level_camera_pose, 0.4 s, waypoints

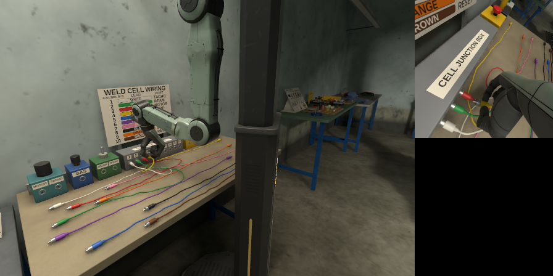R -313 397 935, -36 90 -25, 68 44 59, 0, tips 21 43 128, 27 70 130, 8 54 76, -13 51 68. Base. Camera 458, -1 30 95, 100 3 0
R422599484464590475568544559000t500500500i500500500m500500500r500500500 B500500500

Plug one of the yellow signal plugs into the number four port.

R424606493461589477573545551000t503516492i500486493r500499500
